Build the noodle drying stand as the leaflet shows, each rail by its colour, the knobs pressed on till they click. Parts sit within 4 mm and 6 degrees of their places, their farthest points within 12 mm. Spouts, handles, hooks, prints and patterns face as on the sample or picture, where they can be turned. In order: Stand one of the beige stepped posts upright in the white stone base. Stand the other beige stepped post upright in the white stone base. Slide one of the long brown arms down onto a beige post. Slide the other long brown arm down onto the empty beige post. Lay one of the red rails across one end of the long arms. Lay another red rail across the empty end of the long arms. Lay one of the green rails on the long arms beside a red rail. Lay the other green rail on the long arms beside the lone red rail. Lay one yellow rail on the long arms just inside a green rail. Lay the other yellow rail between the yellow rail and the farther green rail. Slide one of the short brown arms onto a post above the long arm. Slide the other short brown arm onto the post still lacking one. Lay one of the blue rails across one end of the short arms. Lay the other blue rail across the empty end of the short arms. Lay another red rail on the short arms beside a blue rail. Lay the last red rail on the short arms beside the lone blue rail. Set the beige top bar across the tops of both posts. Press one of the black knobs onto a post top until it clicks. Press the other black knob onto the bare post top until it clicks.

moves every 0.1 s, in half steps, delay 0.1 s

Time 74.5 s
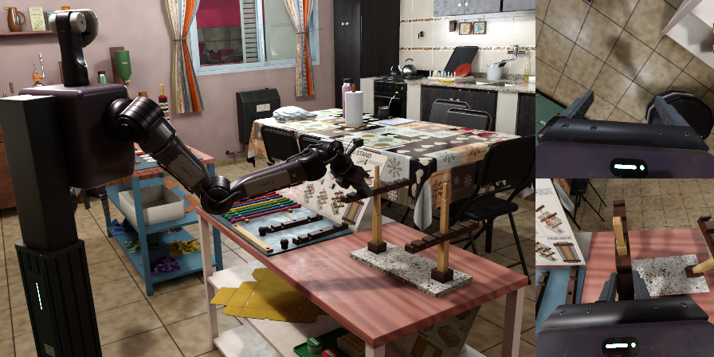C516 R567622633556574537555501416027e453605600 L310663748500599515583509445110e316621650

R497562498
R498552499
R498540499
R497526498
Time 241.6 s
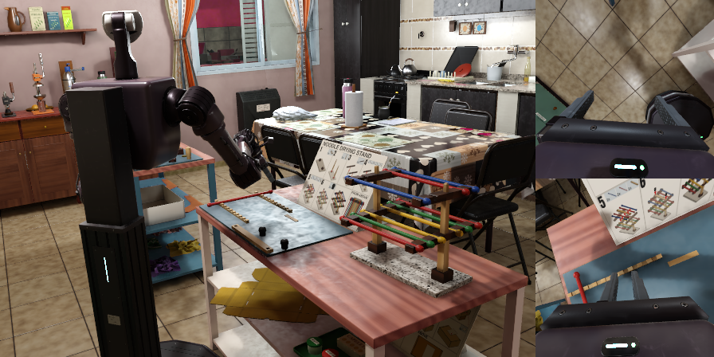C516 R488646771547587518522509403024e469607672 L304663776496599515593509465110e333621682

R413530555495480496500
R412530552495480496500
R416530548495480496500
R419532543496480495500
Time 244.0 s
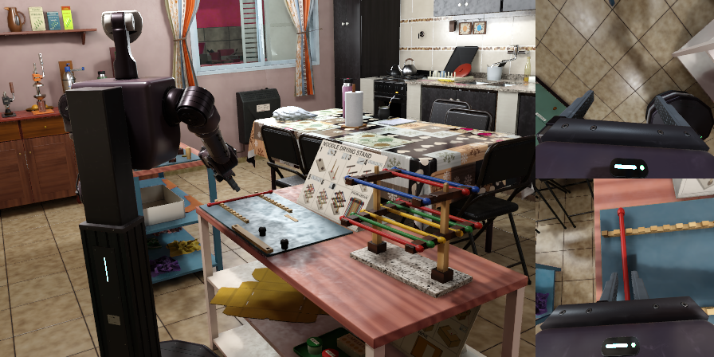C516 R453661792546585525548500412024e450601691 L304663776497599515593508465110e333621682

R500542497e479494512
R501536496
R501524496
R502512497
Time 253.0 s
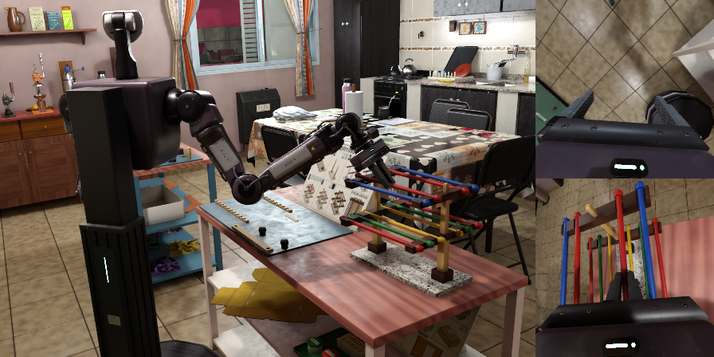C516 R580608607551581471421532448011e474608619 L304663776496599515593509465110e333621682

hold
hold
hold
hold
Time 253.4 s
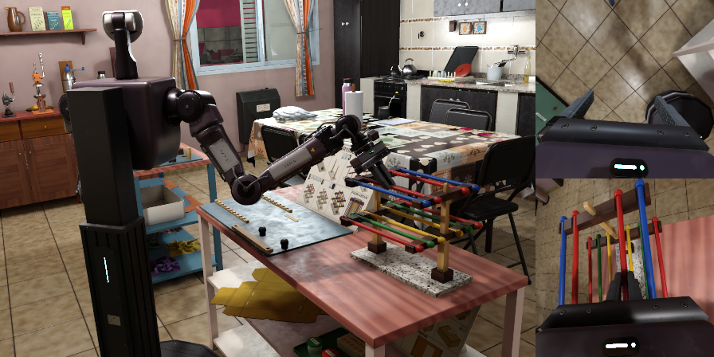C516 R580609607552581471421532448011e474608619 L305663776496599515593509465110e333621682

R496498499500500500531
hold
R498498499
R498498499
hold
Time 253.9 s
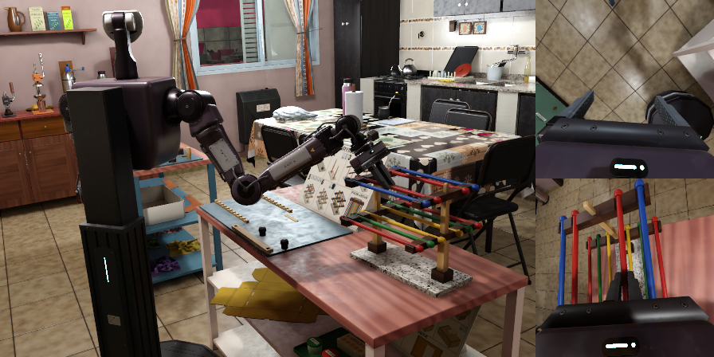C516 R580609607551581471421532448015e474608619 L305663776496599515593509465110e333621682

hold
hold
hold
R493492500
R486482505
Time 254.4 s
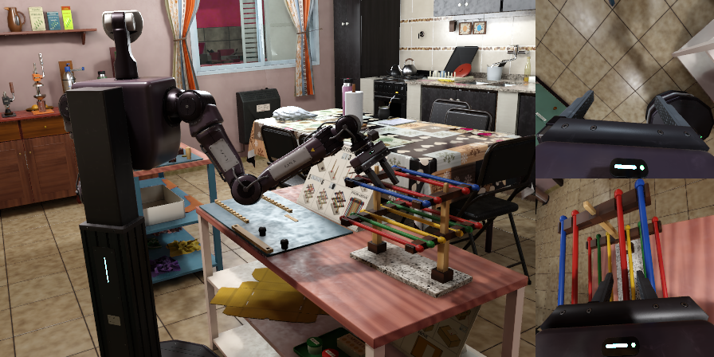C516 R580609607551581471421532448042e474608619 L305663776496599515593509465110e333621682

R480472507
R475466511
R468468514498500496500
R457476515497500490500
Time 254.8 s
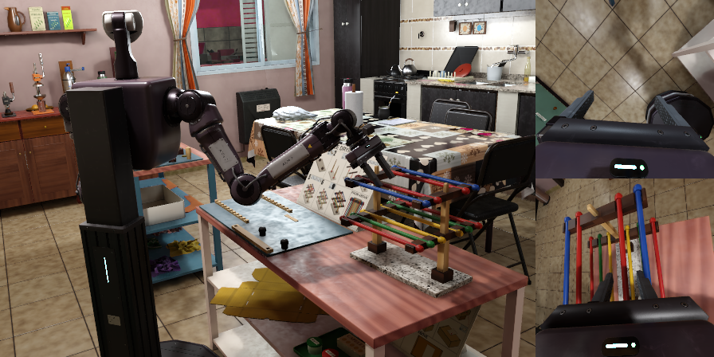C516 R576604609552581471421532448042e473607616 L305663776496599515593509465110e333621682

R445486517494498488500
R441496519492498487500
R447502518495498489500
R459504512498498493500
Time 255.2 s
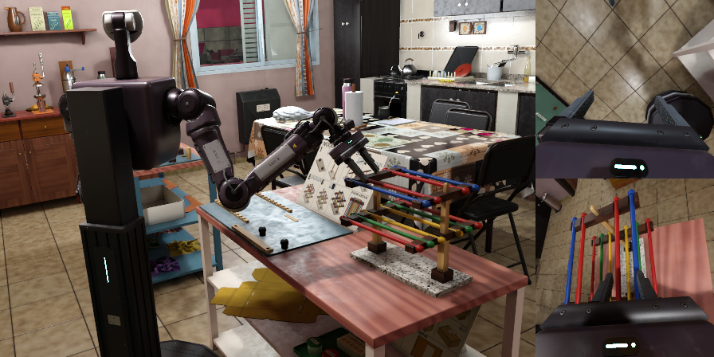C516 R566601614558575468424536445042e463609609 L304663776496599515593509465110e333621682

R474504508498500496500
hold
hold
hold
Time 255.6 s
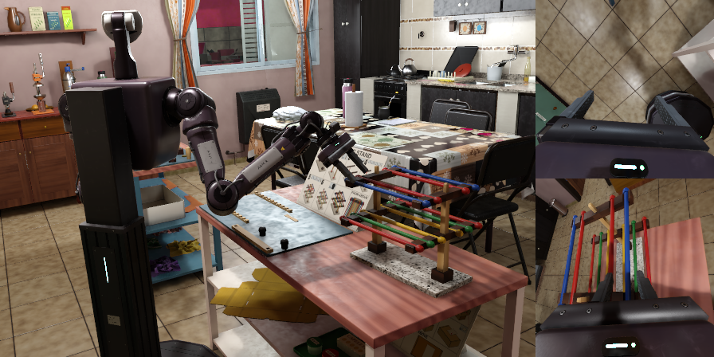C516 R560602616561572467426538444042e457609604 L304663776496599515593509465110e333621682

hold
L498498499
R497490498e496496505 L498492499e500492500
R497478498e498482503 L498478499e500478500
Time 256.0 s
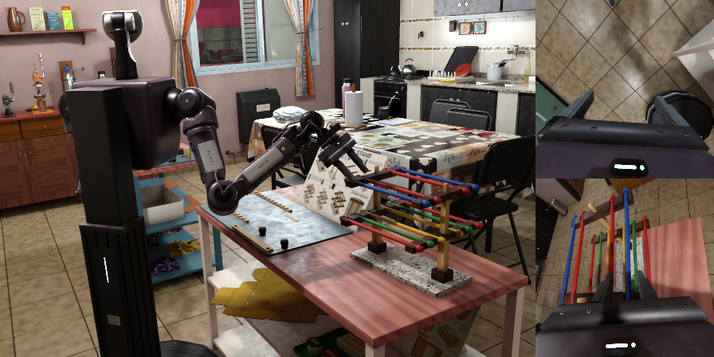C516 R560601616561572467426538444042e457609604 L304663776496599515593509465110e333621682

R498464499e500466500 L498464499e499466502
R498452499e506458499 L498454499e499460502
R498450499e506456499 L498452499e499460502
R498452499e503458500 L498454499e499460502
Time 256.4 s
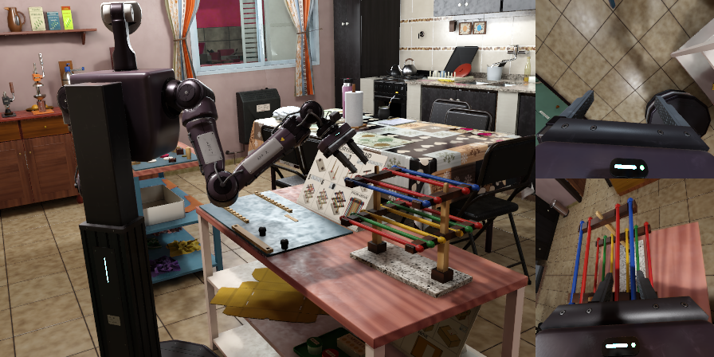C516 R560593616561572467426538444042e457602605 L305654776496599515593509465110e333615682

R497458498e500460500 L498458499e499460502
R497462498e498460499 L497462500e500460500
R497460498e501460498 L498460499e500460500
R498458499e501460498 L498460499e500460500
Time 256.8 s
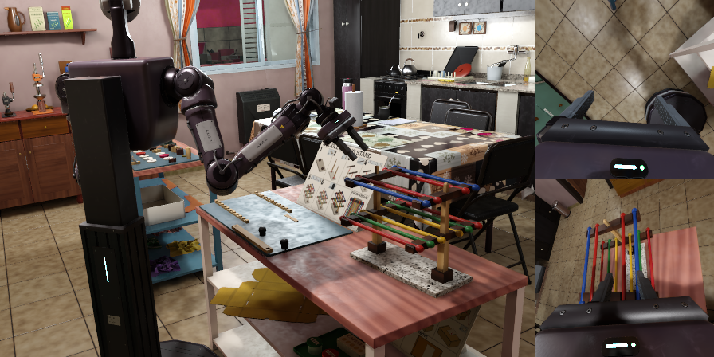C516 R560583616561572467426538444042e457593605 L304645776496599515593509465110e333606683

R498458499e501460498 L498460499e500460500
R498462499e500460500 L498462499e500460500
R497466498e496462499 L498468499e500460500
R497478498e493468500 L497480498e498466499
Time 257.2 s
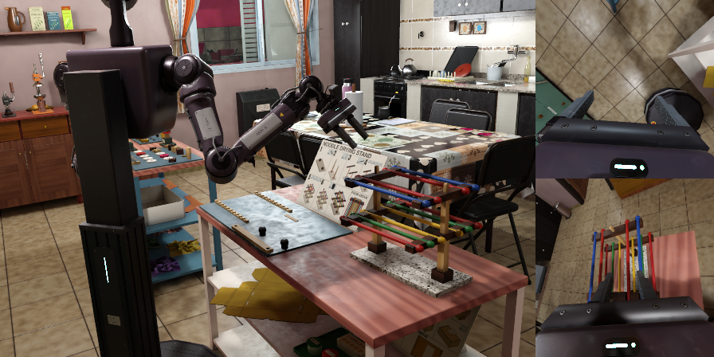C516 R560575616561572467426538444042e457584605 L305636776496599515593509465110e333597683

L497492498
hold
hold
hold
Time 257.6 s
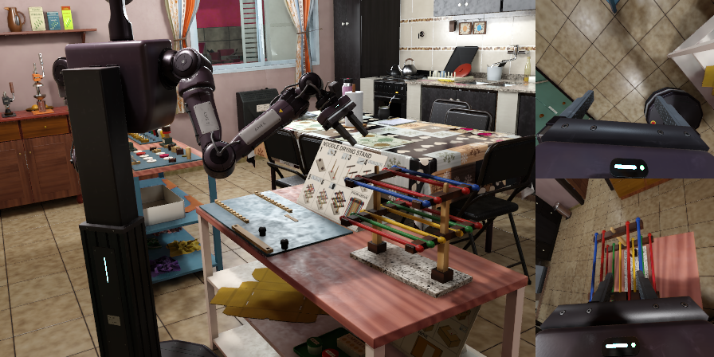C516 R560573616561572467426538444042e456580605 L304635776496599515593509465110e333592682

hold
R490508507502500501500
R480526520502500504500
R471546533502500507500
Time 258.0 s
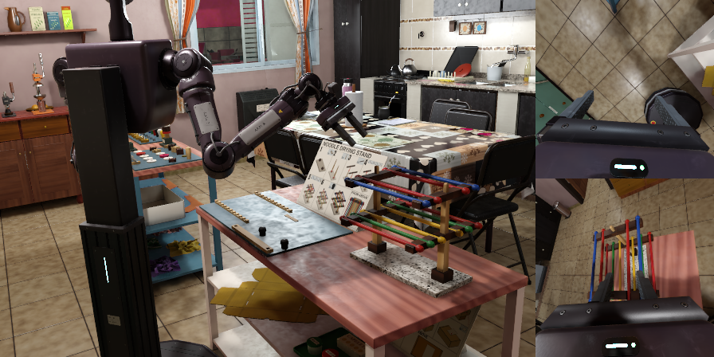C516 R559575617561573468426538445042e456581605 L304634776496599515593509465110e333592682

R461562543503500510500
R452572552503502512500
R447576556503502512500
R446576554506500512500
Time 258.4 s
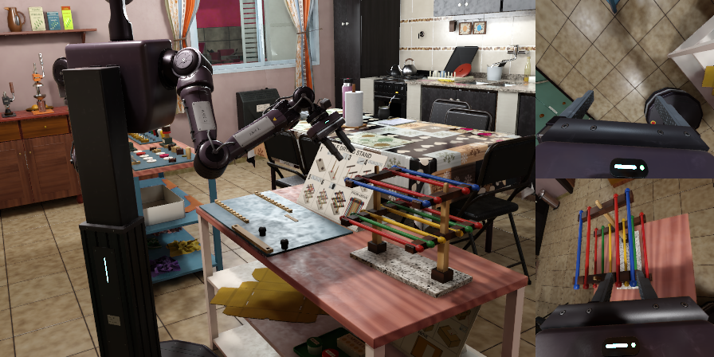C516 R550590628554578469422533446042e451579600 L304634776496599515593509465110e333592682

R441576554506500512500
R438574554505500514500
R437572553505500514500
R435570552505500514500
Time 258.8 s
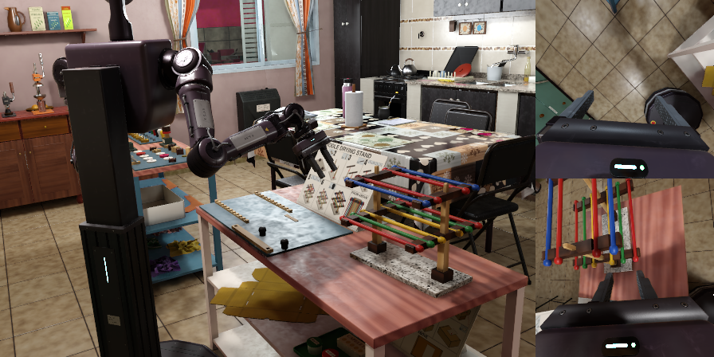C516 R537607640547584472419527447042e449576595 L304634776496599515593509465110e333592682

R432568552503500512500
R429568550503502512500
R427568549503502512500
R427564549503500512500
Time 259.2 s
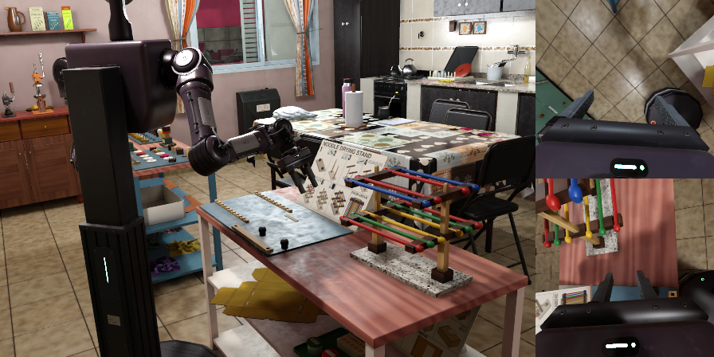C516 R522623652538588473417520449042e451574594 L304634776496599515593509465110e333592682

R426562547503500512500
R421560547503502512500
R420560545502502511500
R418560544499502512500
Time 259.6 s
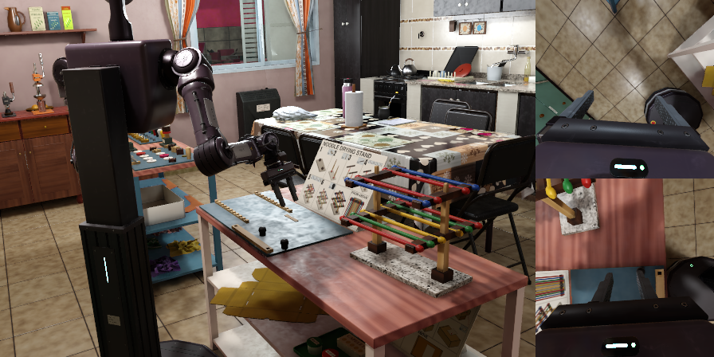C516 R505637663530592474415514450042e453576596 L304634776496599515593509465110e333592682

R419558543499502512500
R418556542499502512500
R417556539497502510500
R422552535497502508500
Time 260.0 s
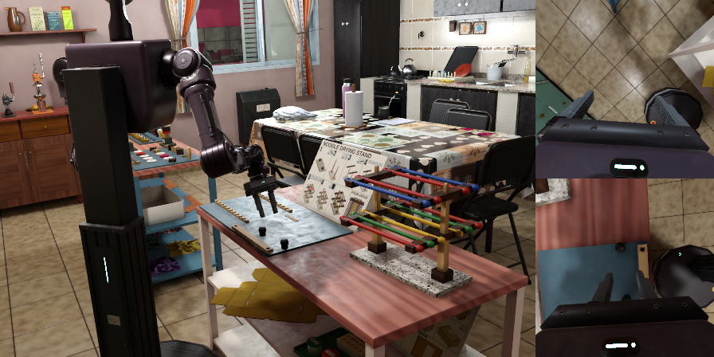C516 R487650672522593472413506451042e456580603 L304634776496599515593509465110e333592682

R433544531497502508500
R450532521496502505500
R468522514
R482512507
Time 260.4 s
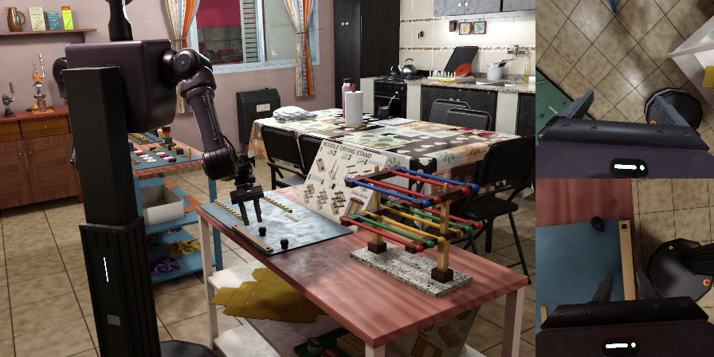C516 R474659679518593468412501452042e456584611 L304635776496599515593509465110e333592682

R492506501500500503500
R496502499
hold
hold
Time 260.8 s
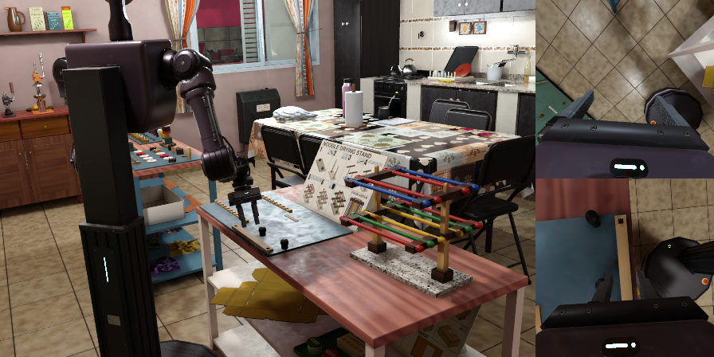C516 R472661679517593468412500452042e455585613 L304635776496599515593509465110e333592682

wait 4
R502500497
hold
R501500498
hold
hold
R500514500
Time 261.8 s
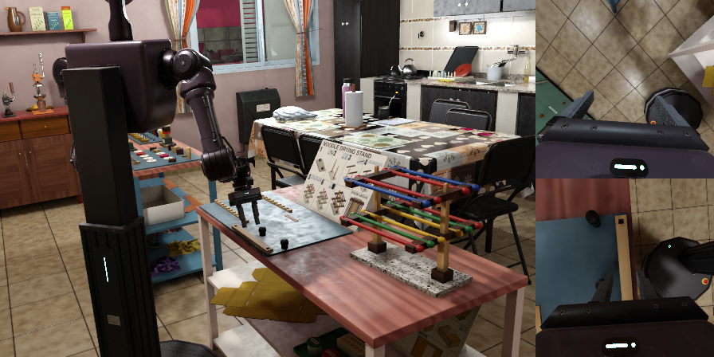C516 R472661679517593468412500452042e454585613 L304635776496599515593509465110e333592682

R500532500
R500542497
R500544497
R501536498
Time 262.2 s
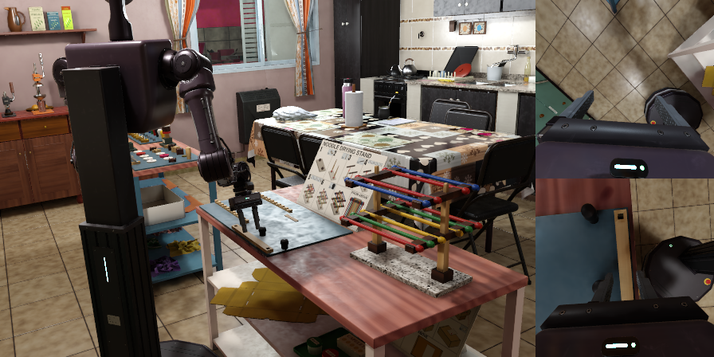C516 R472667679517593468412500452042e451586615 L304635776496599515593509465110e333592682

R500526500
R498514499
hold
hold
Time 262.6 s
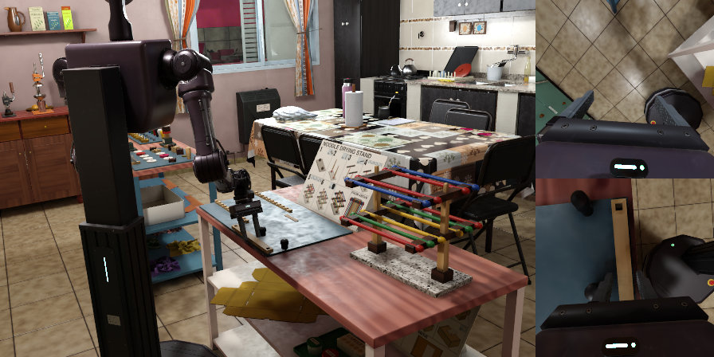C516 R472673679517593468412500452042e448588617 L304635776496599515593509465110e333592682

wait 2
R501500498500500500460
R501500498500500500460
R500498500501500498460
hold
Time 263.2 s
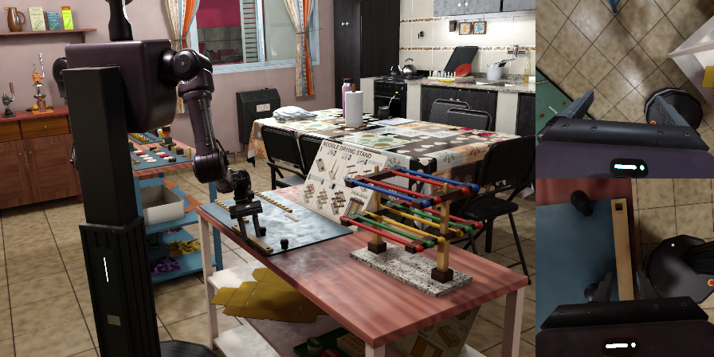C516 R472673679517593468412500452040e448588617 L304635776496599515593509465110e333592682

R500500497500500500468
R500500497
R500492497
R501476498
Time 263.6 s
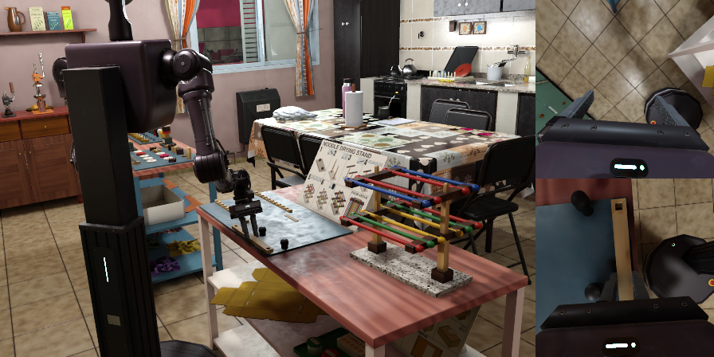C516 R472673679518593468412500452025e448588617 L304635776496599515593509465110e333592682

R508454496
R514436491501500498500
R530428480502500497500
R548428468506498495500
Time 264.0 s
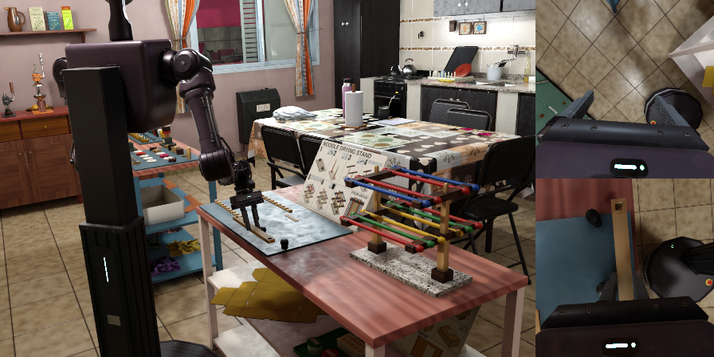C516 R475662678519593470412502452025e453585613 L304635776496599515593509465110e333592682

R561432460506498492500
R570438455504498491500e500472453
R575442451501498491500
R574444450500498490500
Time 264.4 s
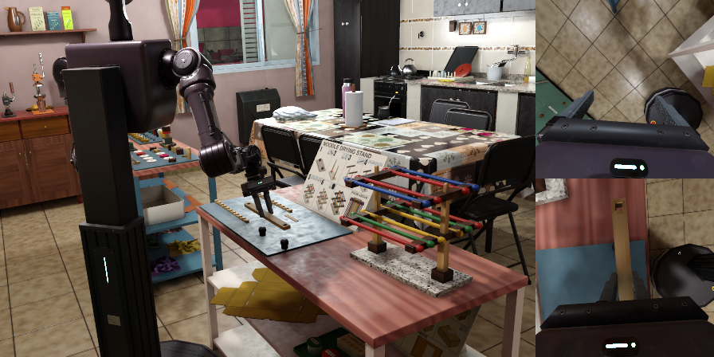C516 R489647669524593474413508451025e455579602 L304634776496599515593509465110e333592682

R575442448500498490500
R575442448498500489500
R573442447497500488500
R573440444495500489500
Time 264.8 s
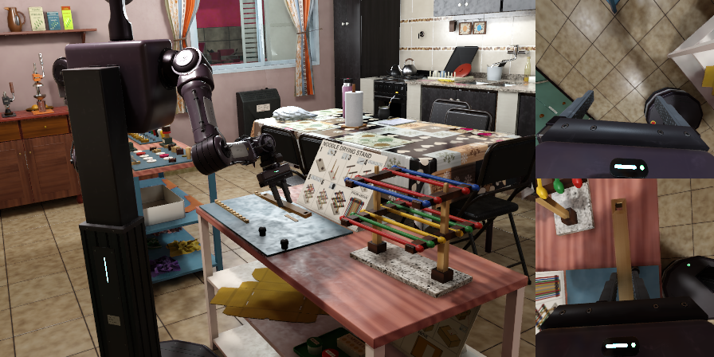C516 R506634658531591473415515450025e452574594 L304634776496599515593509465110e333592682

R570440445495500489500
R570438445497498488500
R570436445494498488500
R568436443494500488500
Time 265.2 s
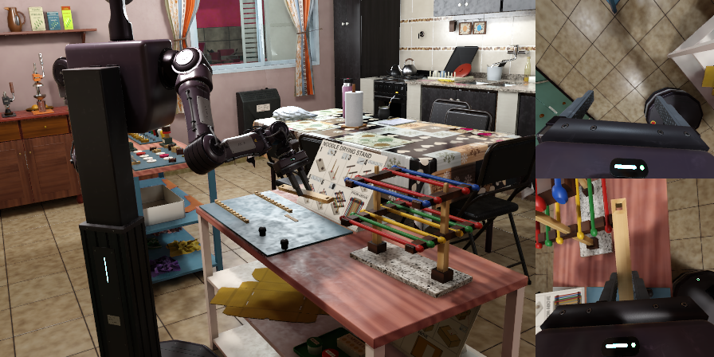C516 R522621646539588471417520449025e448573591 L304634776496599515593509465110e333592682

R567436445494500488500
R569436446493500490500
R572438449494500491500
R577444452495500494500
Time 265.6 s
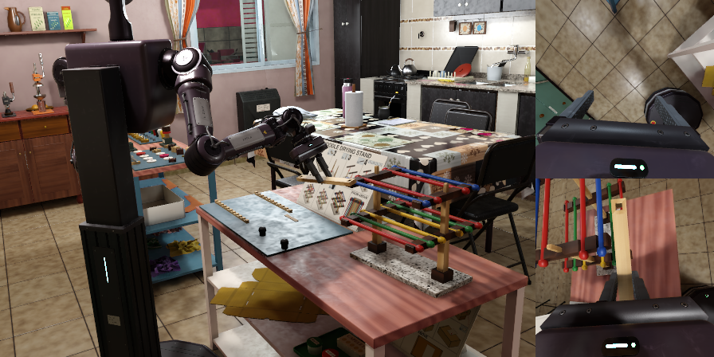C516 R537607634545583467418524447025e448574593 L304634776496599515593509465110e333592682

R580452455494498495500
R586460456494498498500
R584470462496500502500
R580478469498500506500
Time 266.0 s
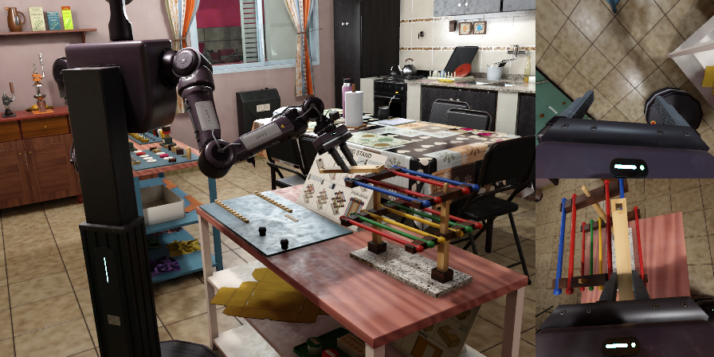C516 R556597624547581464419523446025e455579601 L304634776496599515593509465110e333592682

R573484474500500507500
R565488478500500507500
R560492479501498508500
R554492480502498511500
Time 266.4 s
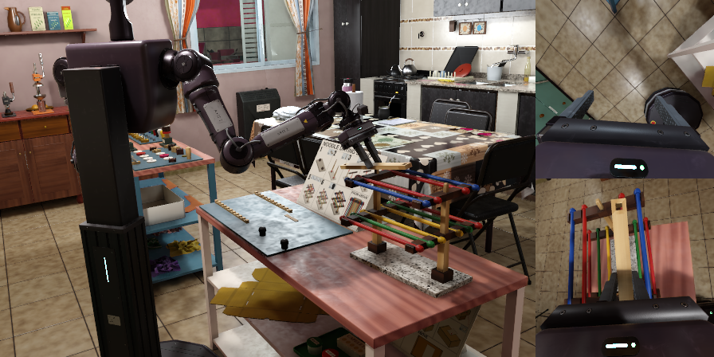C516 R573594619542583464418518446025e468579611 L305634776496599515593509465110e333592682

R549494484502500511500
R548496485502500511500
R543496485502500511500
R538496485503500512500
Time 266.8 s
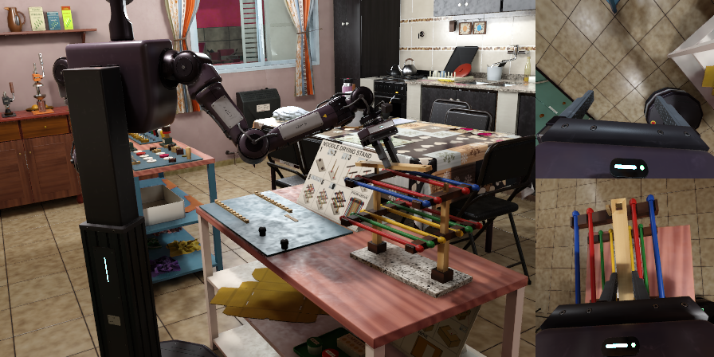C516 R584594615533588466417510446025e480575619 L305634776496599515593509465110e333592682

R531500488503498512500
R528502488505498511500
R528504488505500511500
R523504489503500510500
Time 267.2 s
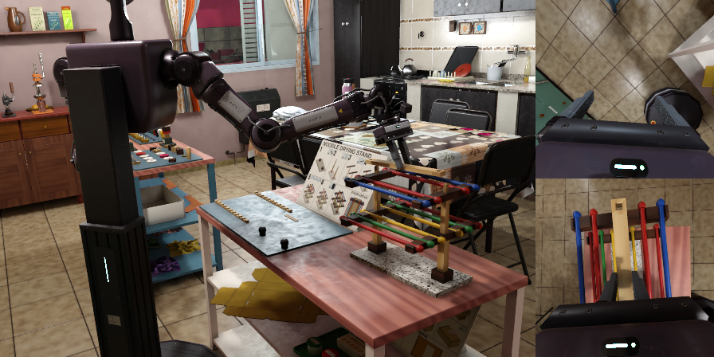C516 R592595612525592469416504445025e490568623 L305634776496599515593509465110e333592682

R516502492502498507500
R509500494
R502498497502500501500
hold
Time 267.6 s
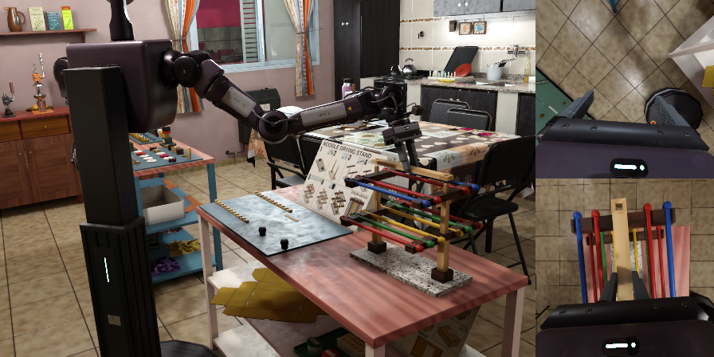C516 R596596611521593470417501445025e496562626 L305634776496599515593509465110e333592682

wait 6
R496496499
hold
hold
R495500496503500502500
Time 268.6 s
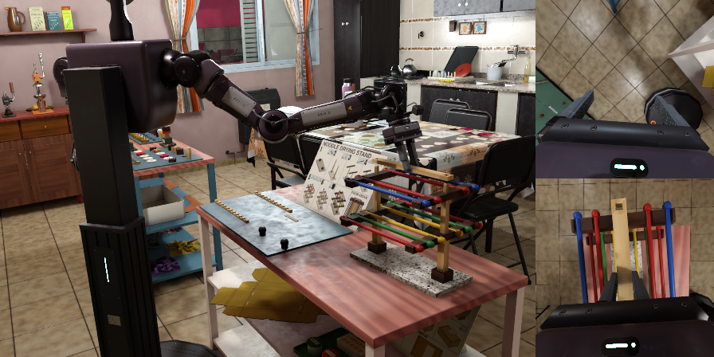C516 R596596611520593470416501445025e496562626 L305634776496599515593509465110e333592682

R494502495505500504500
R495506496503500502500
R497508498
R496506499
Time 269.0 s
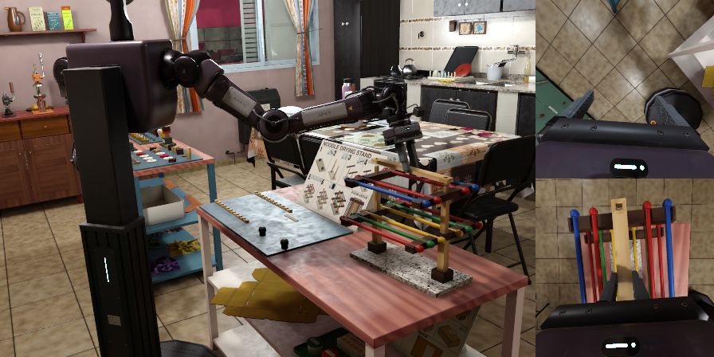C516 R596597610519594472417500445025e496561626 L305634776496599515593509465110e333592682

R493504502
R495504504498500499500
R496508502497500498500
R497516498497500498500
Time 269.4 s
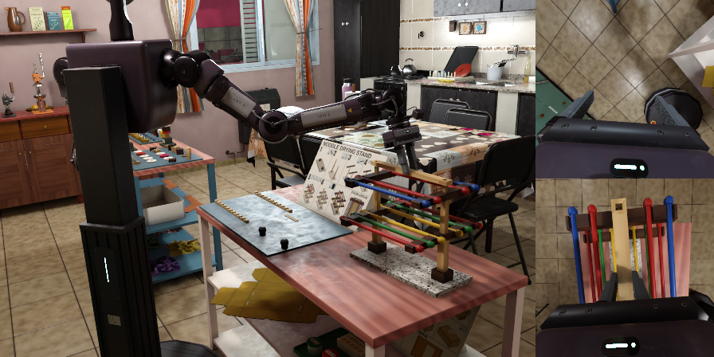C516 R595599611519594472417500445025e496562627 L305634776496599515593509465110e333592682

R499522494
R501520496
R498516499
R496508499
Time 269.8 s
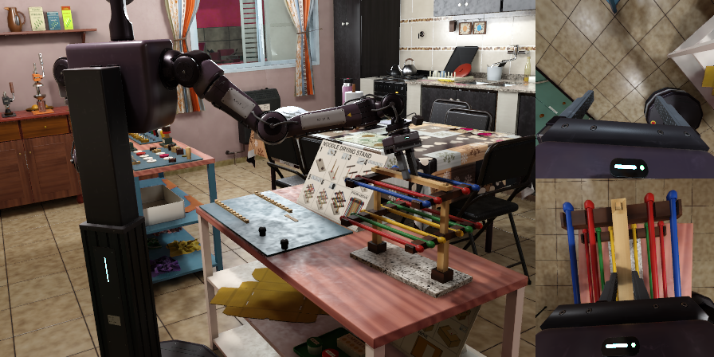C516 R596604610520593470417500445025e495563627 L305634776496599515593509465110e333592682

hold
R497498498
hold
R498498499500500500521
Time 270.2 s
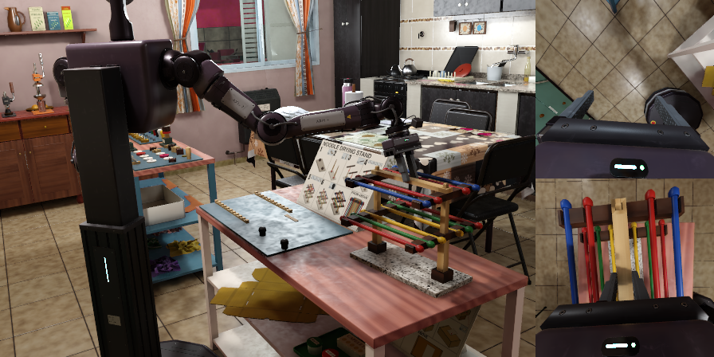C516 R595605610520593470417500445025e495564627 L304634776496599515593509465110e333592682

hold
hold
hold
hold
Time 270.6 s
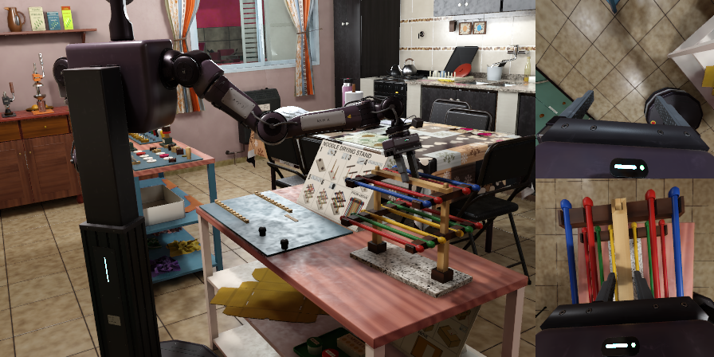C516 R596605610520593470417500445046e495564627 L305634776496599515593509465110e333592682

hold
R496494499
R496482499
R496468499
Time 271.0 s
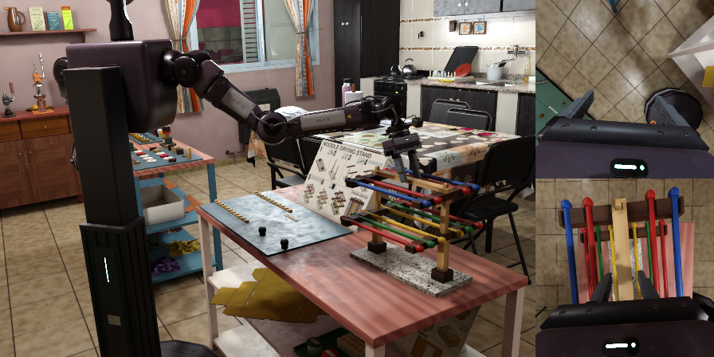C516 R595604611520593470417500445046e495564627 L305634776496599515593509465110e333592682

R494458508500498497500
R489458519496496495500
R481468533495492494500
R474480546494488491500
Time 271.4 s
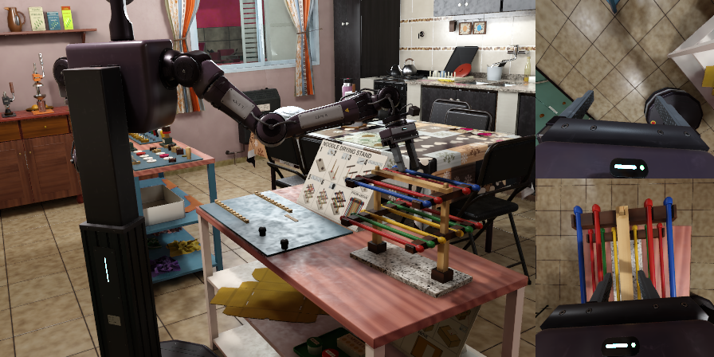C516 R594596614523592469418501443046e494564626 L305634776496599515593509465110e333592682

R468492554495486489500
R463500557495484489500
R458506561494484491500
R452512562494484491500
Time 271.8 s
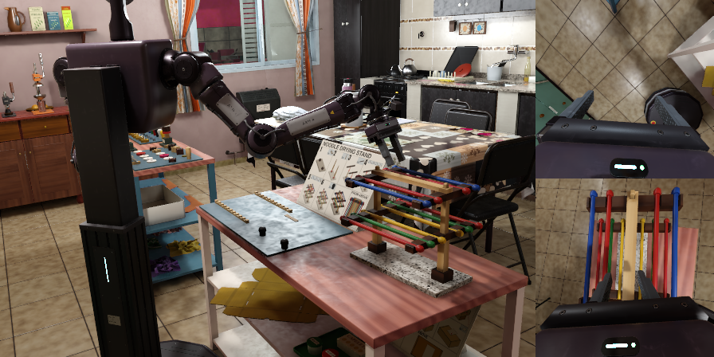C516 R587595626534589468425505434046e486572624 L304634776496599515593509465110e333592682

R446518564496480492500
R437524566496478492500
R433532565496478492500
R428542561496478495500
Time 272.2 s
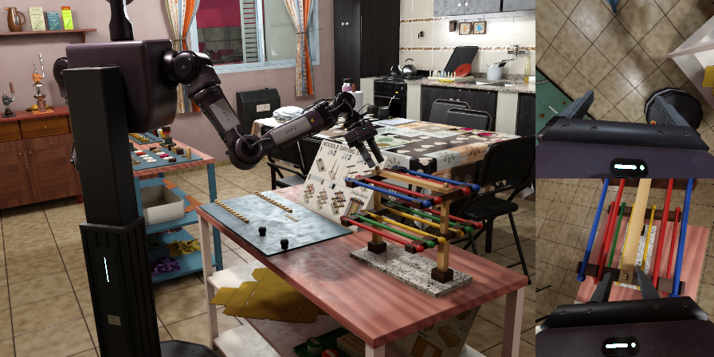C516 R575600641544585471437507423046e475579620 L305634776496599515593509465110e333592682

R424550553496478495500
R423556545498480496500
R420562536498480499500
R420566528497480500500
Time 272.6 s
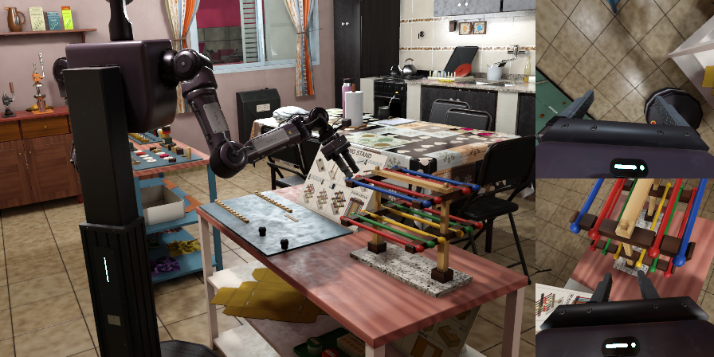C516 R558612653552582477451506413046e462582612 L304634776496599515593509465110e333592682

R420566521497480500500
R419566516499480502500e457484451
R416568510498482503500e463478453
R415570508498482503500e471476459
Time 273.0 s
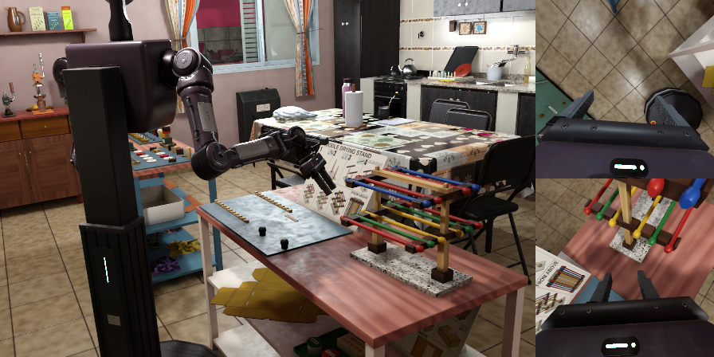C516 R540627657554582483464504407046e451580602 L304635776496599515593509465110e333593682

R416570506499482504500e475476462
R416568503498482506500e482476464
R416568500498482506500e487478471
R418568497500484507500e490480476
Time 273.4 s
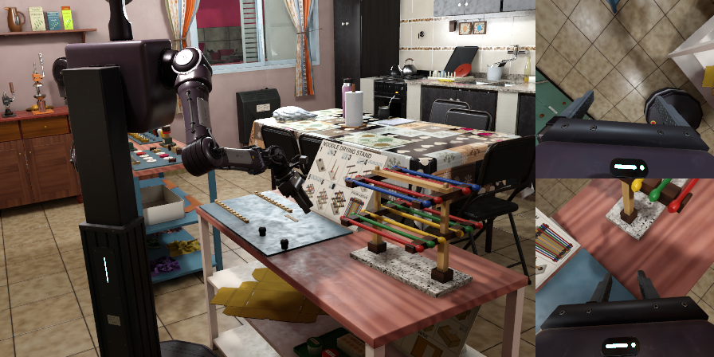C516 R521643659553584489477501403046e446575593 L304634776496599515593509465110e333592682

R425564495500486507500e493486482
R434556496499486504500e495492489
R451540496
R469526495499496502500
